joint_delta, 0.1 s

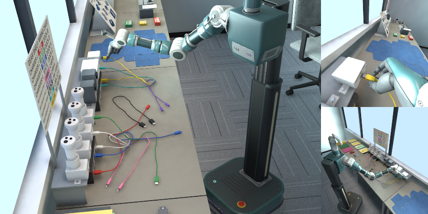R joints 15 42 39 63 -10 -67 87, 387 -792 138, 42 -26 -87, -53 -85 -1, 4, tips 16 33 124, 16 60 125, 6 45 63, -10 43 56, -22 42 51. Torso joints 734. Base. Camera 1247 1087 1168, -45 -69 -57, -82 57 -5

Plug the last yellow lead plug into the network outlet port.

R501502497499501500495496t500507499i501493498m500500500r500500500l500500500
